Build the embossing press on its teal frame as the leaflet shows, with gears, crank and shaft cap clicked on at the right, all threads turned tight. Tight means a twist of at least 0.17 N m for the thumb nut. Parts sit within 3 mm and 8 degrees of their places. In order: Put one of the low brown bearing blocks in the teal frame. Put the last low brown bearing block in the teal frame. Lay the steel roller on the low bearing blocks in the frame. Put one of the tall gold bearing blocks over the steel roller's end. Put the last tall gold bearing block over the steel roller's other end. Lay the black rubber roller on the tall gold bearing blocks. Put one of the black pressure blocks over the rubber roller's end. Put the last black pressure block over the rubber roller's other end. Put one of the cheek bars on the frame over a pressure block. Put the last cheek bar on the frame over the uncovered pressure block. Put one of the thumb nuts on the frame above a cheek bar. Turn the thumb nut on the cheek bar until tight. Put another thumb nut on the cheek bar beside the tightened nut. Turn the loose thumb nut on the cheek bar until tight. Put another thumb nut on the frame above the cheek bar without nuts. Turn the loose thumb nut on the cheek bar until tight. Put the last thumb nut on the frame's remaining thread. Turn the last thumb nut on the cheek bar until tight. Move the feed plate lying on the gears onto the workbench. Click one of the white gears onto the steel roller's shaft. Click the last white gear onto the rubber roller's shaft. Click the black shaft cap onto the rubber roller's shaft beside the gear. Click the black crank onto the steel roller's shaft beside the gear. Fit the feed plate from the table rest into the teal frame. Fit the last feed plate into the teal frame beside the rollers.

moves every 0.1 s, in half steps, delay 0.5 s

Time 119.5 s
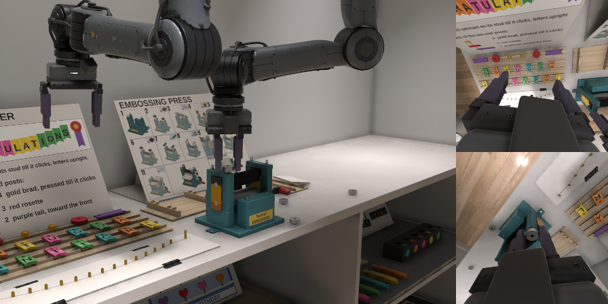C512 R500566533499600501407500463032e573500564 L415542531492599507588503548094e483500464

R500498500500394500500e500500502
R500500500500410500500e500500500
R500500500500432500500e502500500
R500500500500462500500
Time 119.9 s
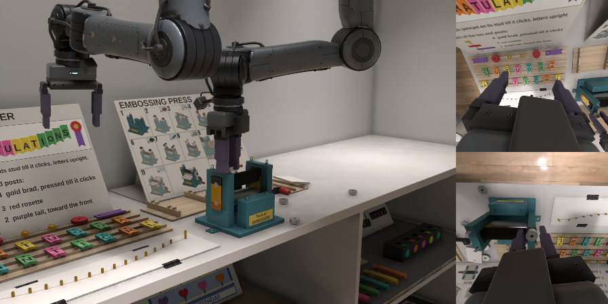C512 R500567533500600500465500406032e573500563 L415542531492599507588503548094e483500464

R500500500500488500500
hold
R500500500
R500500500500500500486
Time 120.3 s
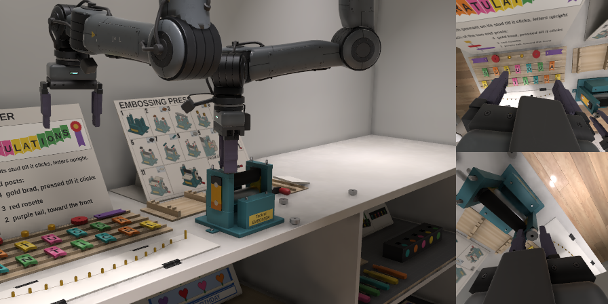C512 R500566533500600500537500407032e573500563 L415542531492599507588503548094e483500464

hold
hold
hold
hold
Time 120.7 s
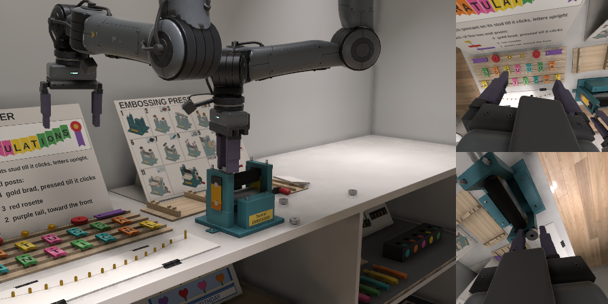C512 R500566533500600500547500412032e573500564 L415542531492599507588503548094e483500464

hold
R500500500500506500500
R500500500500528500494
R500500500500556500500
R502500500500582500500
R502500500500600500500
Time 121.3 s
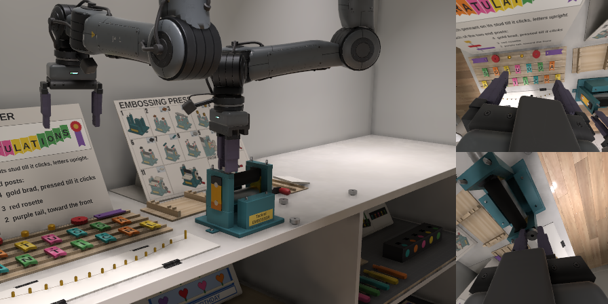C512 R500566533500600500547500412023e573500564 L415542531492599507588503548094e483500464

R502500500500608500500
R500500500500610500500
R500500500500610500500
R500500498500610500500
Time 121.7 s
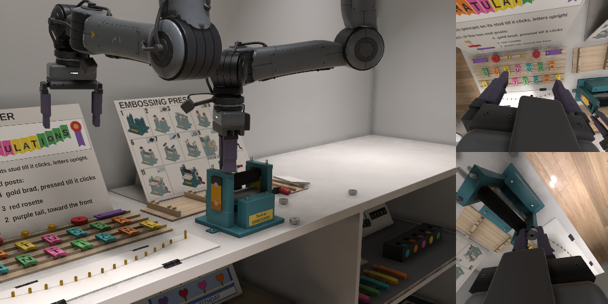C512 R500566533500600500508500400023e576499562 L415542531493599507588503548094e483500464

R500500498500608500500
R500500498500608500500
R500500498500608500500
R500500498500608500500
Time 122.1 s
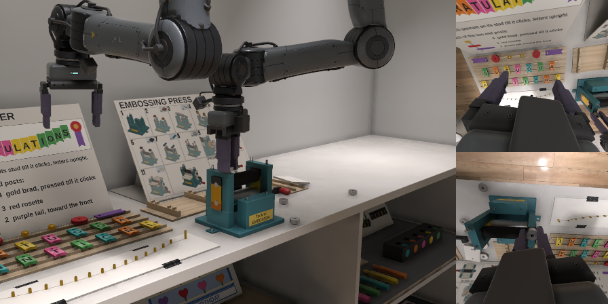C512 R500566533500600500431500427023e581499562 L415542531493599507588503548094e483500464

R500500498500608500500
R500500498500608502500
R500500498500608502500
R500500498500608500500
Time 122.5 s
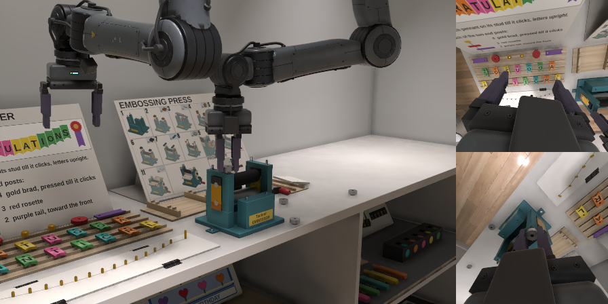C512 R500566533500600501400500503023e584498562 L415542531493599507588503548094e483500464

R500500500500608500500
R500502500500608502500
R500500500500608502500e487504485
R500500500500608500500
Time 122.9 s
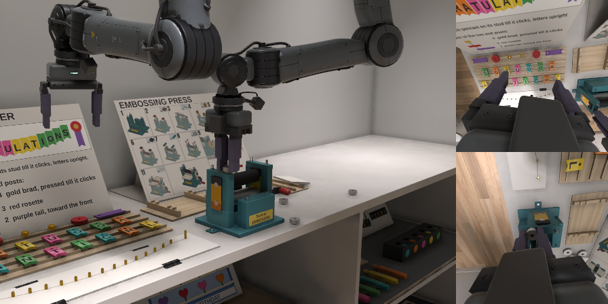C512 R500567533500600501435500576023e585498561 L415542531493599507588503548094e483500464

R500500500500608500500
R500502500500608500500
R500502500500606500500
R500502500500606500500
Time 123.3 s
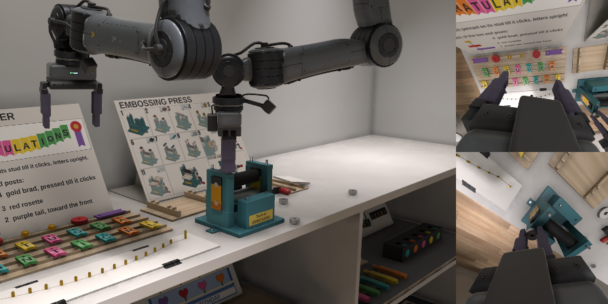C512 R500567533500600500514500599023e583499560 L415542531492599507588503548094e483500464

R500502500500608500500
R500500500500608502500e496500479
R500500500500608502500e507498493
R500500500500608500500e504500499
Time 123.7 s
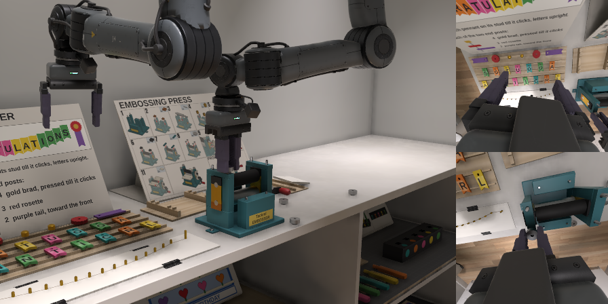C512 R500567533500600501583500556023e578499556 L415542531492599507588503548094e483500464

R500500500500608500500e503500496
R500500500500608500500e502500498
R500500500500608500500e502502498
R502500500500606500500e502502500
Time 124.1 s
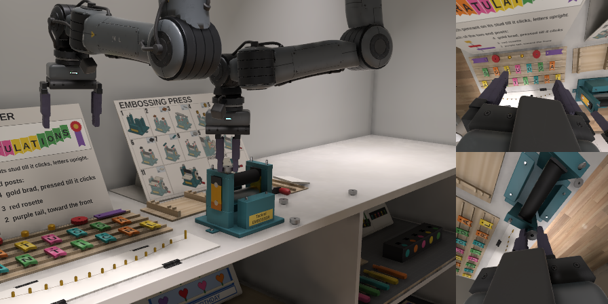C512 R500567533500600500597500476023e576500552 L415542531492599507588503548094e483500464

R502500500500590500500e502500500
R502500500500568500510e501500496
R502500500500538500509
hold
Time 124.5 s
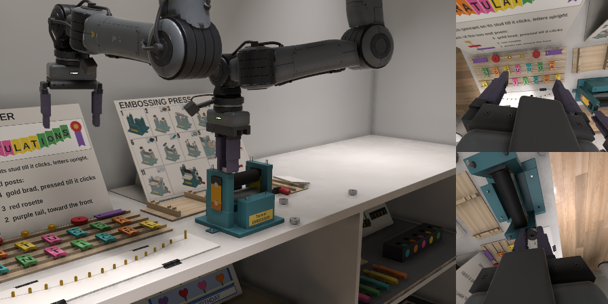C512 R500567533500600500547500412023e577500552 L415542531492599507588503548094e483500464

hold
R502500500500500500500
R500500500
R498500500500494500500
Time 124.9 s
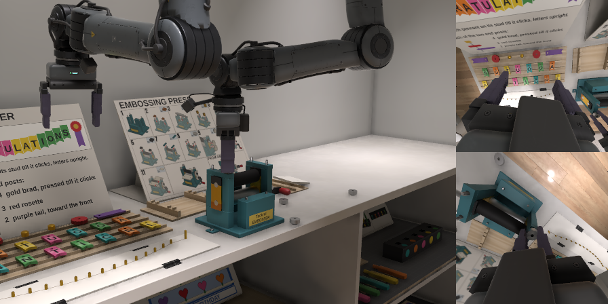C512 R500567533500600500497500400023e576500551 L415542531492599507588503548094e483500464

R498500500500472500500
R500500500500444500500
R500500500500418500500
R500500500500400500500
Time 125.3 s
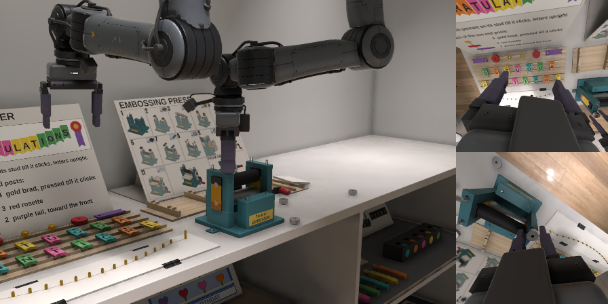C512 R500567533500600500496500400032e577500551 L415542531492599507588503548094e483500464

R500500500500392500500
R500500500500392502500
R500500500498394502500
R502500500498394500500
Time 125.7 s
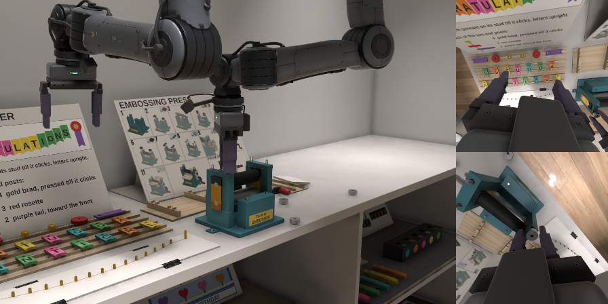C512 R500567533500600500535500406032e578499555 L415542531492599507588503548094e483500464

R500498500500392500500
R500500500500392500500
R500500500500392500500
R500500500500392500500
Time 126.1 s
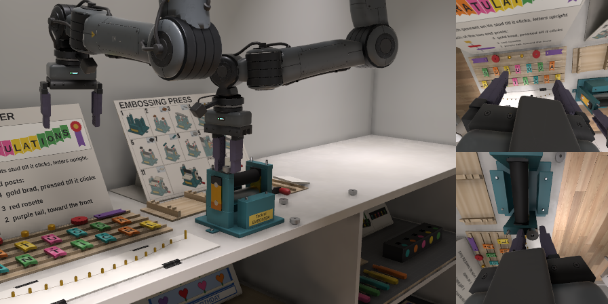C512 R500567533500600500593500464032e582499558 L415542531493599507588503548094e483500464

R500500500500392500500
R500500500498394500500
R500500500498394498500
R500500500500392500500
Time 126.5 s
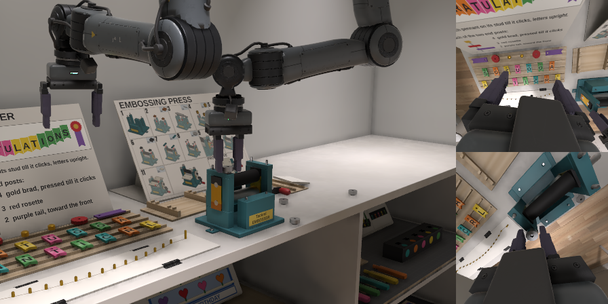C512 R500567533500600501589500545032e584498561 L415542531493599507588503548094e483500464

R498500500500392500500
R500500500500392500500
R500500500500392500500
R500500500500392498500
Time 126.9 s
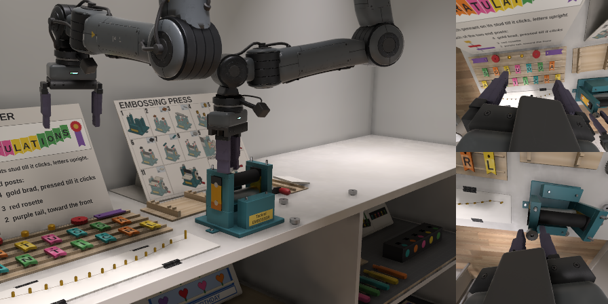C512 R500567533500600500526500597032e585498561 L415542531493599507588503548094e483500464

R498500500500392498500e474506499
R500500498500392500500
R500500500500394500500
R500500500500394498500
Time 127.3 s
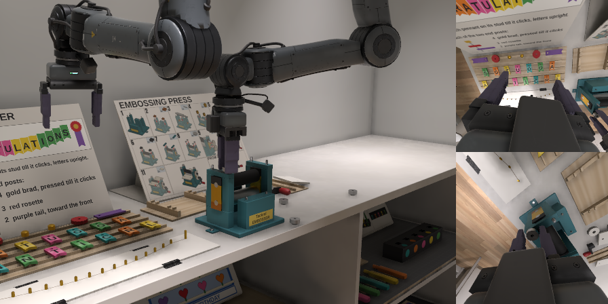C512 R500567533500600500445500584032e583498562 L415542531492599507588503548094e483500464

R500500500498392498500
R500500500498392498500e477504504
R500500500500392500500e491500502
R500500500500392500500e500500500
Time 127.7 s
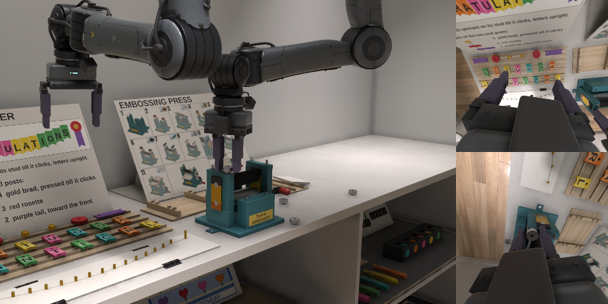C512 R500567533499600501403499525032e579499563 L415542531492599507588503548094e483500464

R502502498500392500500e503500496
R500500498500392500500e500500500
R500500500500392500500e500500500
R500500500500396500500e498500500
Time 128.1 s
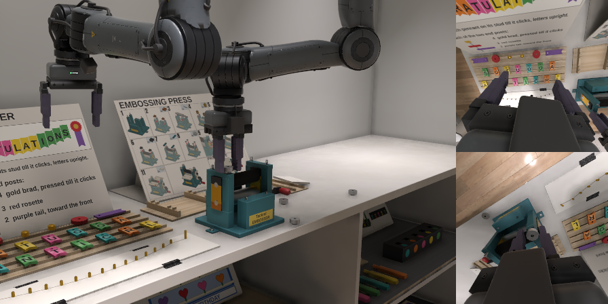C512 R499567533500600500423500436032e573500564 L415542531492599507588503548094e483500464

R500500500500410500500e500500500
R500500500500430500500e502498500
R500500500500462500500
R500500500500488500500
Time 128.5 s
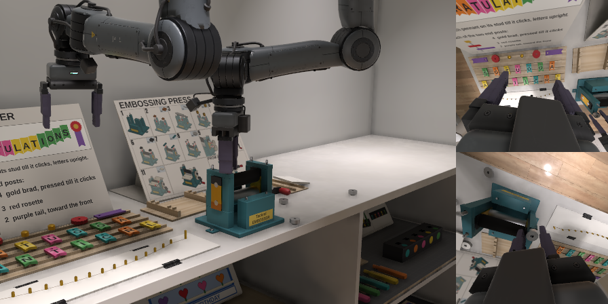C512 R500567533500600500485500401032e573500564 L415542531492599507588503548094e483500464

hold
hold
R500500500500502500486
hold
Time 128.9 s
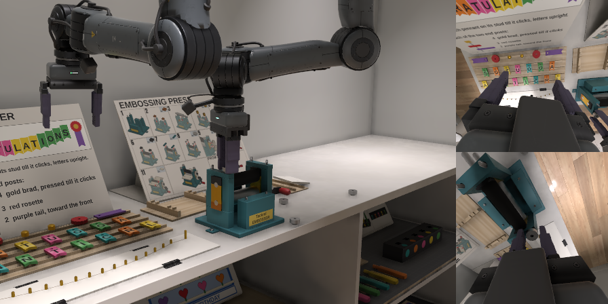C512 R500567533500600500545500411032e573500564 L415542531492599507588503548094e483500464

hold
hold
hold
hold
R500500500500514500500
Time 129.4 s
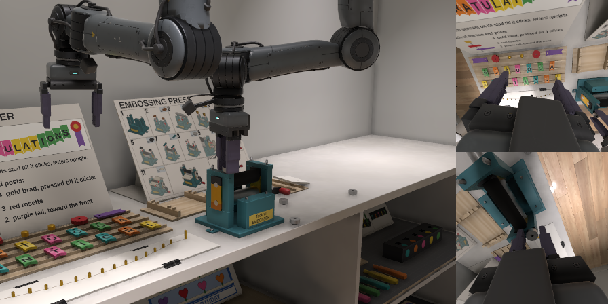C512 R500567533500600500546500411032e572500564 L415542531492599507588503548094e483500464

R500500500500542500500
R500500500500570500500
R500500500500592500500
R500500500500604500500
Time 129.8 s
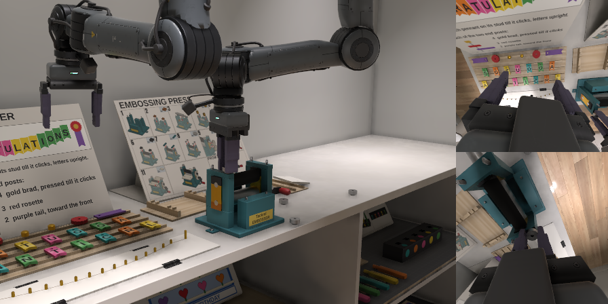C512 R500567533500600500546500411024e572500564 L415542531492599507588503548094e483500464

R500500500500608500500
R500500500500610500500
R500500500500610500500
R500500500500610500500
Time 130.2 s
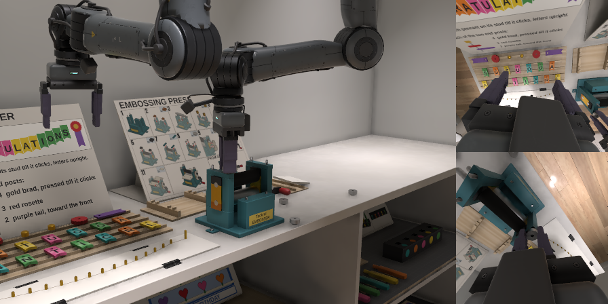C512 R500567533500600500509500400024e577499563 L415542531493599507588503548094e483500464

R500500500500610500500
R500500500500608500500
R500500500500608500500
R500500500500608500500
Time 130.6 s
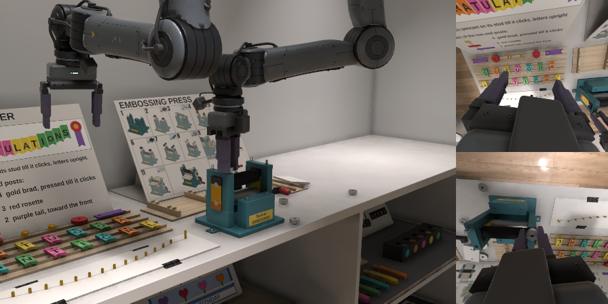C512 R500567533500600500432500427024e582499562 L415542531493599507588503548094e483500464

R500500500500608500500
R500500500500608500500
R500500500500608502500
R500500500500608500500
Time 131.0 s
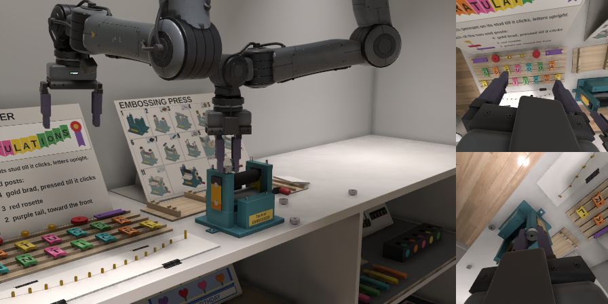C512 R500567533500600500400500492024e584498561 L415542531493599507588503548094e483500464

R500500500500608500500
R500500500500606500500
R500500500500606500500e482504486
R500500500500608500500
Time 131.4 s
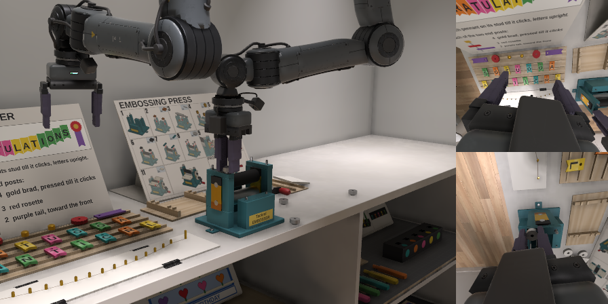C512 R500567533500600500435500576024e585498560 L415542531493599507588503548094e483500464

R500500500500608500500
R500500500500608500500
R500500500500608500500
R500500500500608500500
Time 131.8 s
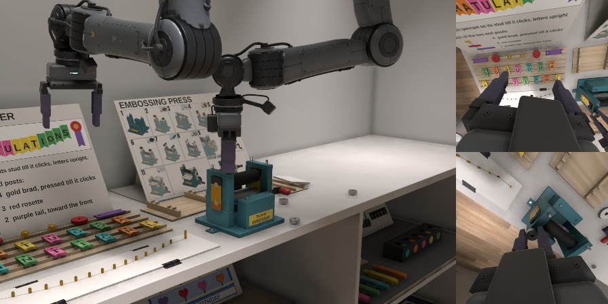C512 R500567533500600500513500599024e583499559 L415542531492599507588503548094e483500464

R500500500500608500500e488502475
R500500500500608500500e497500485
R500500500500608500500e501500494
R500500500500608502500e502502498
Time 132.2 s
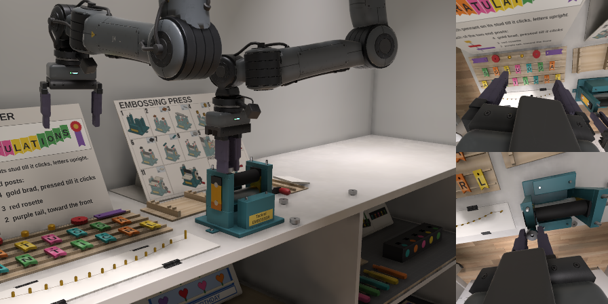C512 R500567533500600500583500556024e578499555 L415542531492599507588503548094e483500464

R500500500500608502500e502502498
R500500500500608500500e502500498
R500500500500608500500e502498498
R500500500500598500500e502500502
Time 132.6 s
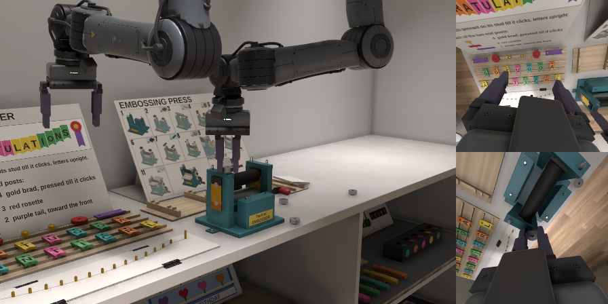C512 R500567533500600500597500476024e577499551 L415542531492599507588503548094e483500464

R500500500500582500500e498500500
R500500500500556500510
R500500500500524500508
hold
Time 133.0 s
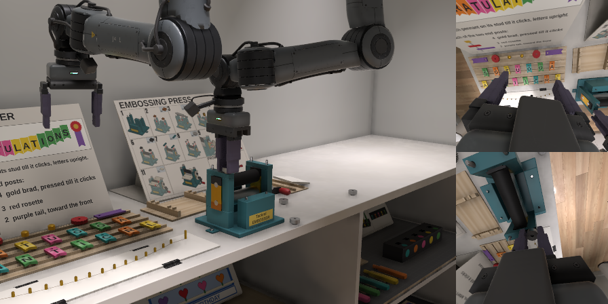C512 R500567533500600500547500412024e577500551 L415542531492599507588503548094e483500464

hold
hold
hold
R500500500500484500500
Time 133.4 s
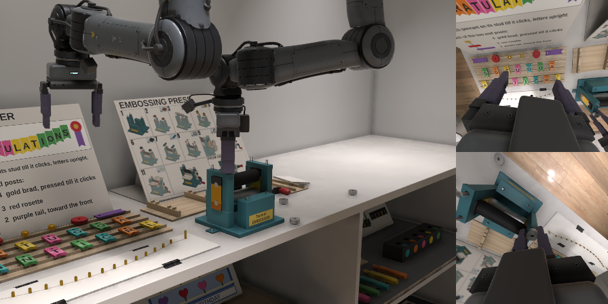C512 R500567533500600500496500400024e576500550 L415542531492599507588503548094e483500464

R500500500500458500500
R500500500500430500500
R500500500500408500500
R500500500500396500500
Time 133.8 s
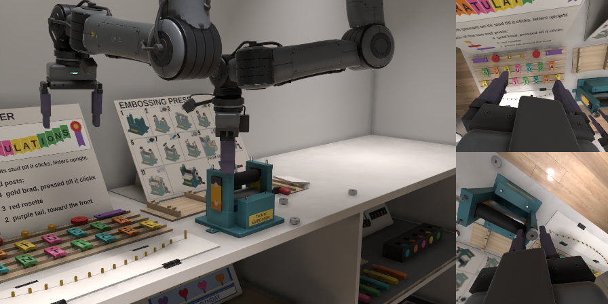C512 R500567533500600500496500400032e576500550 L415542531492599507588503548094e483500464

R500500500500392500500
R500498500498392500500
R500498500498392500500
R502500500500394500500
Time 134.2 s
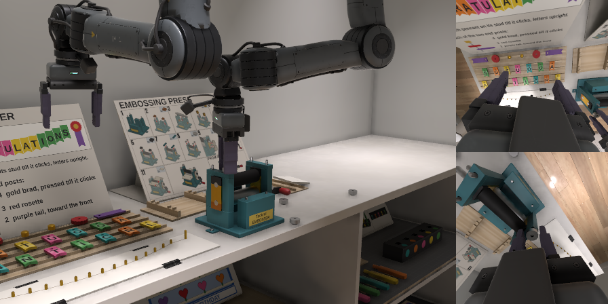C512 R500567533500600500545500411032e579499555 L415542531492599507588503548094e483500464

R500500500500394500500
R500500500498392500500
R500500500498392500500
R500500498498392500500
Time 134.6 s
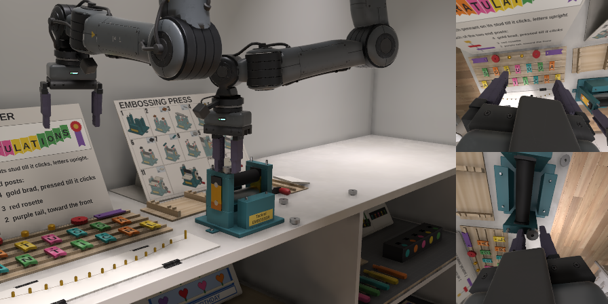C512 R500567533500600500597500474032e582499559 L415542531492599507588503548094e483500464

R500500500500392500500
R500500500500394500500
R500500500500394500500
R500500498498392500500
